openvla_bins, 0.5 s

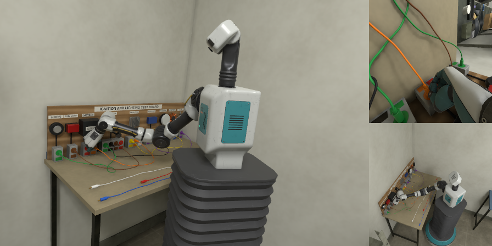R -532 146 1364, -38 50 78, -51 59 -63, 0, tips 19 54 95, 20 51 107, 7 45 63, -10 42 56, -22 41 51. Base. Camera 555, 12 -97 -22

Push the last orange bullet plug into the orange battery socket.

133 132 122 124 141 127 25 127 111 133 125 146 135 127 128 133 128 127 136 128 127 132 128 128 128
